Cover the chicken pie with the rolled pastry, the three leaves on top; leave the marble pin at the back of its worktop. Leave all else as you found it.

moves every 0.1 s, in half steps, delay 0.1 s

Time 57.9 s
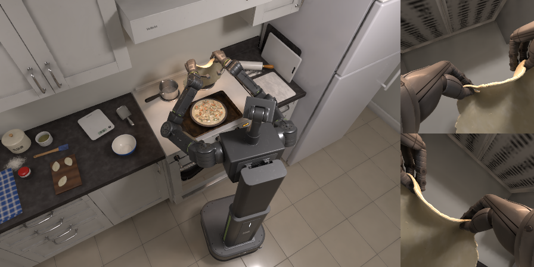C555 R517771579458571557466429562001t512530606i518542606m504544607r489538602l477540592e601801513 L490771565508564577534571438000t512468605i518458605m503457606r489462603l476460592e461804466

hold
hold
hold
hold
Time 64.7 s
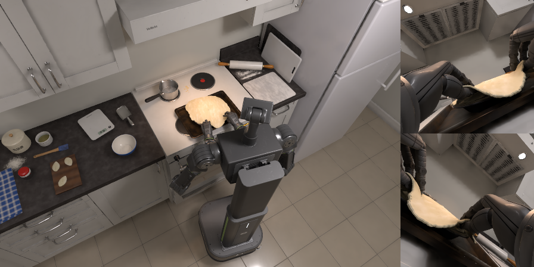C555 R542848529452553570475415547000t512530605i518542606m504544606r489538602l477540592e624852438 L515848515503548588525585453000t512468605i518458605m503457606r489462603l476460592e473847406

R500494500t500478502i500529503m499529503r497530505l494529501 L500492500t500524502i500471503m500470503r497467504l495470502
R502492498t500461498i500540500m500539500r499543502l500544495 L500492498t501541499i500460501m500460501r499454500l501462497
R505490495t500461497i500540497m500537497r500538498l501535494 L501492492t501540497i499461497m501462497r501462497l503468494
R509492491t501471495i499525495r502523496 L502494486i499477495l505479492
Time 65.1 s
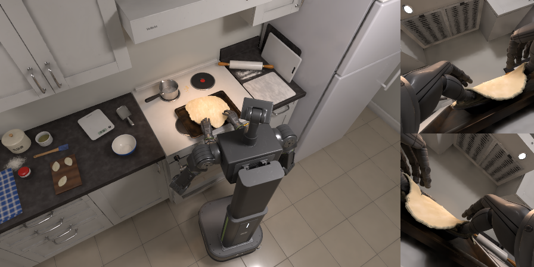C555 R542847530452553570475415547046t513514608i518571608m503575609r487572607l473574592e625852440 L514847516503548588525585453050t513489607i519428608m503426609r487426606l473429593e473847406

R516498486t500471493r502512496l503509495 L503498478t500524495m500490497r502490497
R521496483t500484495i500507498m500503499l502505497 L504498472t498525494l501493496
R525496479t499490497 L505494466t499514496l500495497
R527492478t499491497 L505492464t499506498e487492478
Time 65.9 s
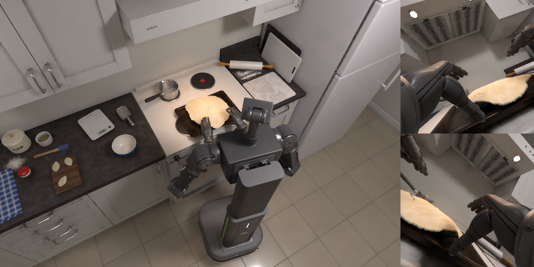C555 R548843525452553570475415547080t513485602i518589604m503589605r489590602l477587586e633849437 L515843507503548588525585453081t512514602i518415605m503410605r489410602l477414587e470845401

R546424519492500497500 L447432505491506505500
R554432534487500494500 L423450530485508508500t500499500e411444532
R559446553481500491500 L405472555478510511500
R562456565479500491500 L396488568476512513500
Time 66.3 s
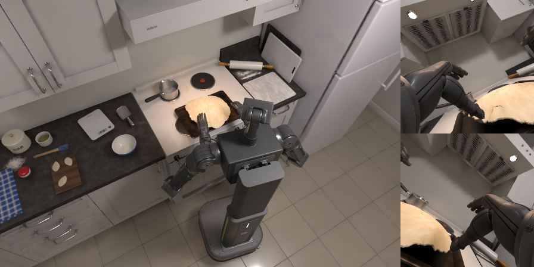C555 R556831528453556568474417550080t513489603i518589604m503589605r489590602l477587586e646842450 L507832508504552585522583448081t513511603i518415605m503410605r489410602l477414587e461840402

R563462569477500491500e574400591 L393496574474512513500
R563464569477500491500 L390498576474512513500
R563464569475500490500 L391498574474512513500
R563464569477500491500 L387498571474512515500
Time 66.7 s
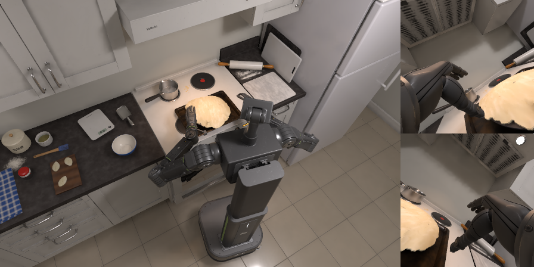C555 R568824541456569558469428562080t513489603i518589604m503589605r489590602l477587586e662821469 L487832522505566575510574434081t513511603i518414605m503410605r489410602l477413586e442822413

R556468562479500491500 L385498559471514518500
R546474549483502494500 L383498544471516522500
R528482528 L386496520472518526500
R514490512 L393496497476520529500
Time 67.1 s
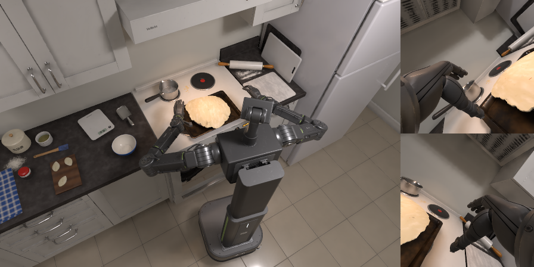C555 R577819551460577549466438570080t513489603i518589604m503589605r489590602l477587586e668808475 L467833532503578562495562422081t513511603i518414605m503410605r489410602l477413586e433804418

L403494472477520531500
L414496454479520533500
L422496439483520536500
L431498430483522536500
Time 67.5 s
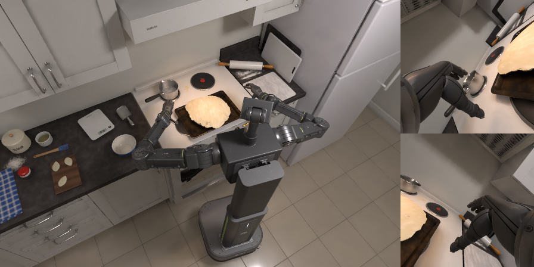C555 R578818552460578549466438571080t513489603i518589604m503589605r489590602l477587586e668807475 L450832527494586551474548416081t513511603i518414605m503410605r489410602l477413586e429788414

L434498422485522536500
L439498419485522536500
L443500415485522536500
L445500416483524536500
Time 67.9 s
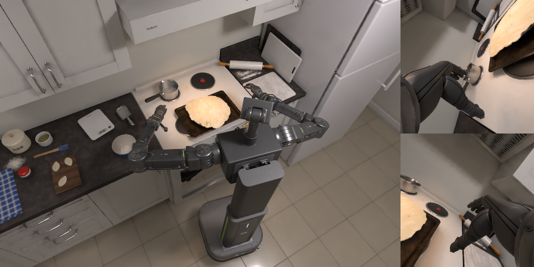C555 R578819552460578549466438571080t513489603i518589604m503589605r489590602l477587586e668807475 L438832514481587545455533417081t513511603i518414605m503410605r489410602l477413586e428780403

L445500416483526536500
L445498416485526536500
L445498418485524534500
L446500422485522534500
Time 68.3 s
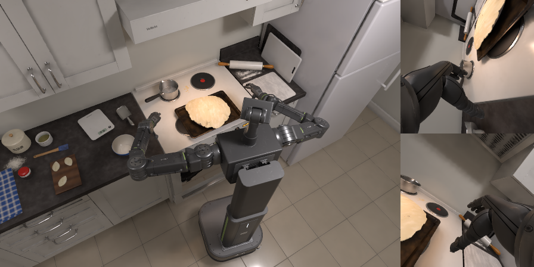C555 R578819552460578549466438571080t513489603i518589604m503589605r489590602l477587586e668807475 L428832500469586541438514423081t513511603i518413605m503410605r489410602l477413586e430779392

Re500498502 L455500433488518529500e512502457
L465500449491514523500
L480500469494508513500
hold
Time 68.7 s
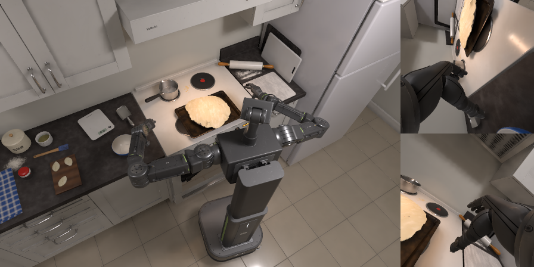C555 R578819552460578549466438571080t513489603i518589604m503589605r489590602l477587586e668807475 L420832489459582540429499429081t513511603i518413605m503410605r489410602l477413586e432779386

hold
L500498498
hold
hold
hold
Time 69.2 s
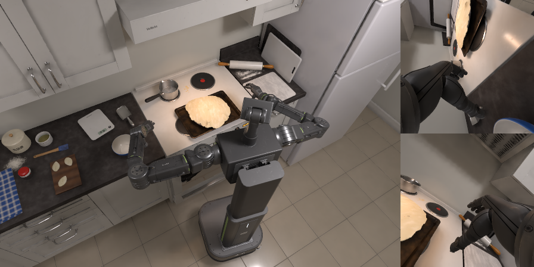C555 R578819552460578549466438571080t513489603i518589604m503589605r489590602l477587586e668807475 L419832488458582539429497430081t513511603i518413605m503410605r489410602l477413586e432779385

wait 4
B500501500
B498504498
B495509496
B492514495
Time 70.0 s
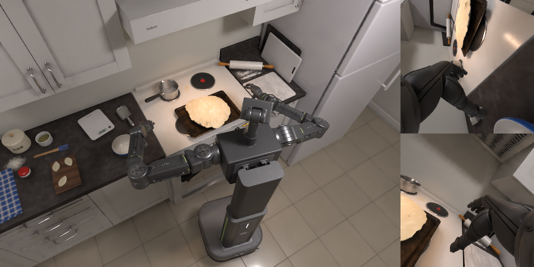C555 R578819552461578549466438571080t513489603i518589604m503589605r489590602l477587586e667807474 L419832488458582539428497430081t513511603i518413605m503410605r489410602l477413586e431779385

B490519493
R497496494 B488524491
B486528489
L498500498 B483533488
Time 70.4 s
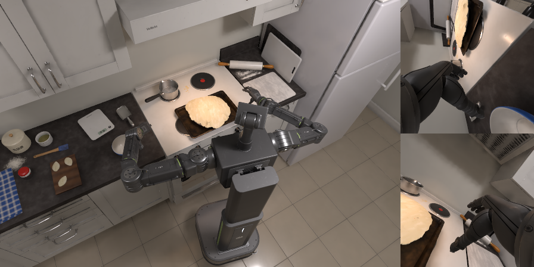C555 R573819542462578550468438572080t513489603i518589604m503589605r489590602l477587586e660807462 L412832484459582540426497432081t513511603i518412605m503410605r489410602l477413586e422779380

B481537486
B479541484
B478545483
B476548482
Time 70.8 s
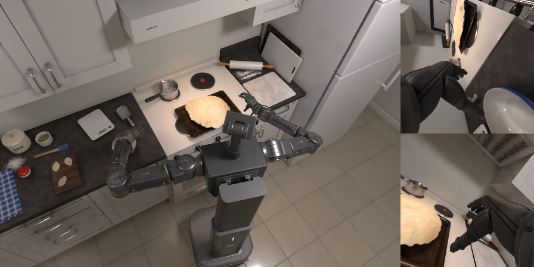C555 R565818528464578552472438573080t513489603i518589604m503589605r489590602l477587586e648807444 L401832477461582542423497436081t513511603i518412605m503410605r489410602l477413586e406779373

B474551481
B472555479
B471558478
B471559478
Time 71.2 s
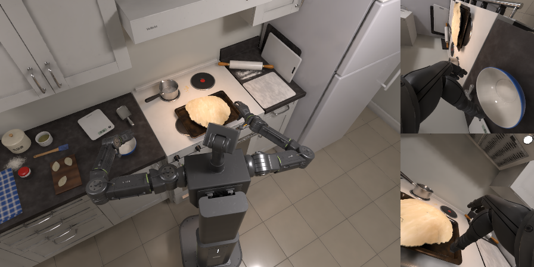C555 R552819509468578554476438575080t513489603i518589604m503589605r489590602l477587586e630807420 L386832469464582545419497441081t513511603i518412605m503410605r489410602l477413586e384779365

B470561477
B469563476
B468564476
B468565476
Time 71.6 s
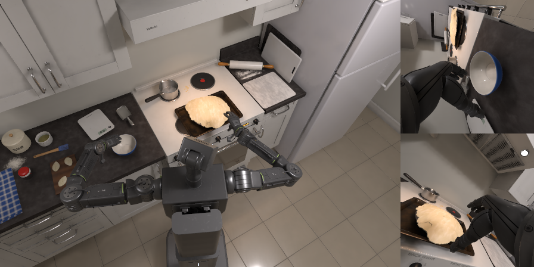C555 R538819492471578556481438576080t513489603i518589604m503589605r489590602l477587586e613807401 L370832462467582547416497446081t513511603i518412605m503410605r489410602l477413586e365779359

B467566475
B467566475
B468565475
B469564476
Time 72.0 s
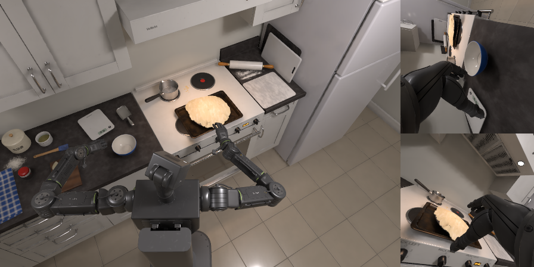C555 R518818469476578558488438578080t513489603i518589604m503589605r489590602l477587586e582807370 L347832454471582549411497454081t513511603i518412605m503410605r489410602l477413586e330779352

B469563476
B469561477
B470559478
B471557478
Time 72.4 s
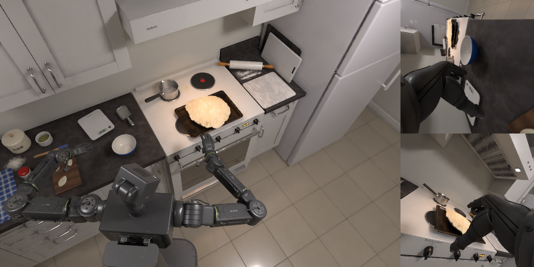C555 R500818452480578560493438578080t513489603i518589604m503589605r489590602l477587586e556807348 L328832449475582551408497460081t513511603i518412605m503410605r489410602l477413586e304779348

B473555479
B474552480
B476549482
B477545483
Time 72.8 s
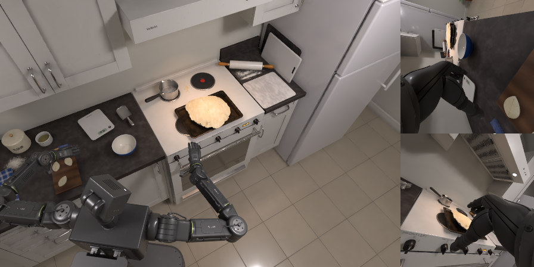C555 R485818439484578561498438579080t513489603i518589604m503589605r489590602l477587586e539807335 L314832446478582553406497465081t513511603i518412605m503410605r489410602l477413586e287779347

B479541485
B481537486
B483533487
B486528489
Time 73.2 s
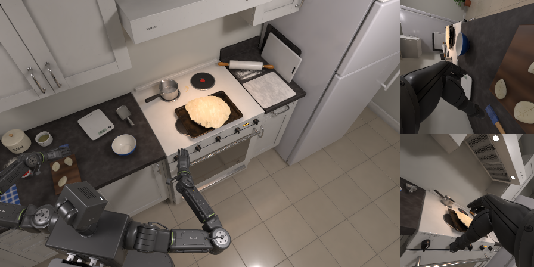C555 R470818428487578561502438579080t513489603i518589604m503589605r489590602l477587586e516807319 L300832444481582554405497470081t513511603i518412605m503410605r489410602l477413586e265779346

B488524491
B490519493
B492514494
B495509496
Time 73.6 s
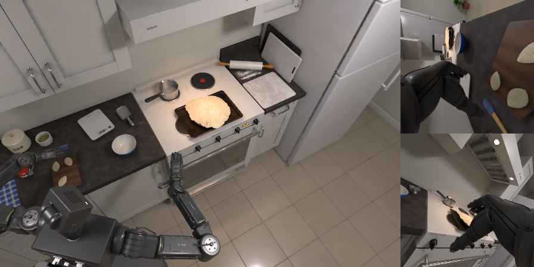C555 R464818424488578562503438579080t513489603i518589604m503589605r489590602l477587586e507807314 L293833443482582554404497472081t513511603i518412605m503410605r489410602l477413586e257779346

B498505498
hold
hold
hold
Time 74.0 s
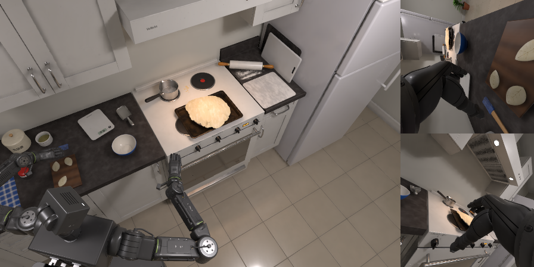C555 R463819423489578562504438579080t513489603i518589604m503589605r489590602l477587586e505807313 L293832443482582554404497473081t513511603i518412605m503410605r489410602l477413586e255779346

hold
hold
hold
hold
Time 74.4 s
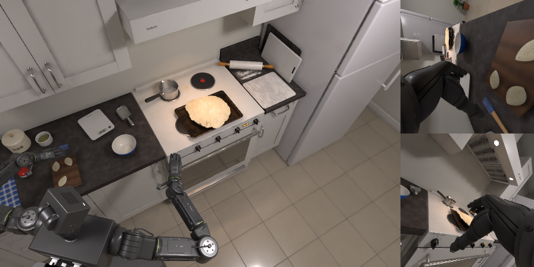C555 R463818423489578562504438579080t513489603i518589604m503589605r489590602l477587586e505807313 L293832443482582554404497473081t513511603i518412605m503410605r489410602l477413586e255779346

hold
hold
hold
hold
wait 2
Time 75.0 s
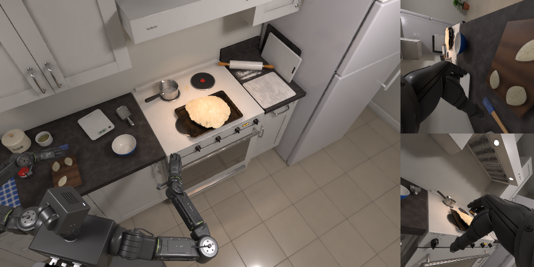C555 R463818423489578562504438579080t513489603i518589604m503589605r489590602l477587586e505807313 L293832443482582554404497473081t513511603i518412605m503410605r489410602l477413586e255779346

Li499498499m500509500r500503501
Li497498499m500529494r500520500l501510504
Li496498499m501547476r501549484l503535503
Li496498499m502542464r502551463l506552484
Lm501524467r502534458l505543462
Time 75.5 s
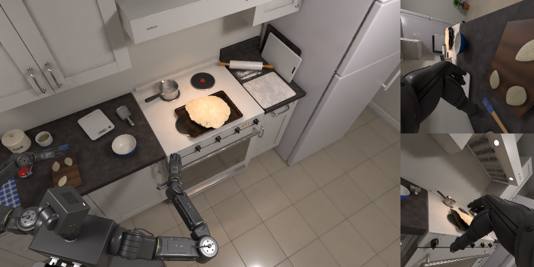C555 R463818423489578562504438579080t513489603i518589604m503589605r489590602l477587586e505807313 L293832443482582554404497473064t513511603i514412604m504456584r490456588l480448590e255779346

Lr501511471l502520462
Ll500502479
Lm500500495r500500497l500498494
Lr500500498l500499497
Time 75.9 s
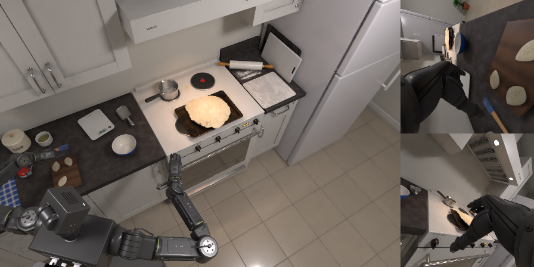C555 R463818423489578562504438579080t513489603i518589604m503589605r489590602l477587586e505807313 L293832443482582554404497473061t513511603i513411604m505463565r491467559l482467553e255779346

hold
Lr500500498
hold
hold
Lr500500499
hold
hold
Lr500499499
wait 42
L496508497494500497500t500492501i500504502
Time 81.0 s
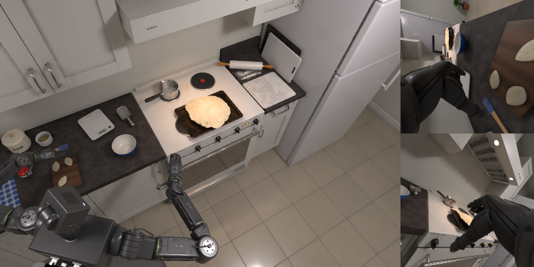C555 R463818423489578562504438579080t513489603i518589604m503589605r489590602l477587586e505807313 L293832443482582554404497473061t513511603i513411604m505463562r491466556l482467550e255779346

L490520499488498496500t500488497i500509500
L482536499479498493500t500484491i500511496
L475548503473496490500t500493495i500512490
L471556502467496487500t500496494i500504494
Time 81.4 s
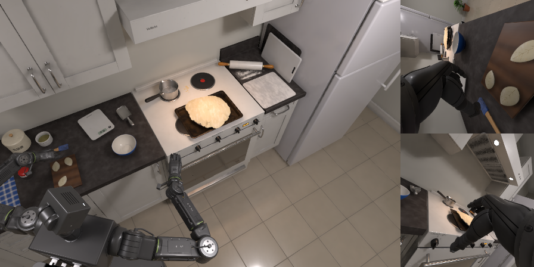C555 R463818423489578562504438579080t513489603i518589604m503589605r489590602l477587586e505807313 L290838443485588545404498472039t513495597i513425601m505463562r491466556l482467550e256779350

L469562504466496485500t500498496i500503494
L467564503464494485500t500496498i500501501
L467566502465494487500t500493498i501506500m501500498r500500498l501500498
L474568500471496490500t500499500i500501500m501500500r501500500l501500500
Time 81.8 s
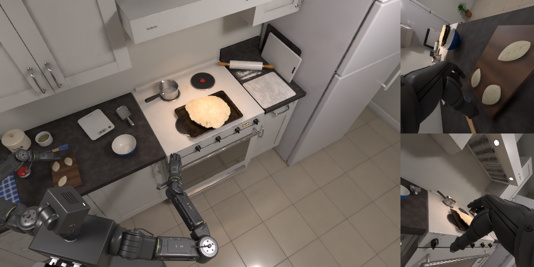C555 R463818423489578562504438579080t513489603i518589604m503589605r489590602l477587586e505807313 L285850443492596525405500469034t513492595i513428597m505463562r491466555l482467550e259780359

L482566501479498493500t500498500i500503499m500500499r500500499l501500499
L490558501486498496500t500496500i500505498m500500498r500500498l500500498
L494546499t500494500i500507499l500500498
L498528498m500500497r500500498l500500498
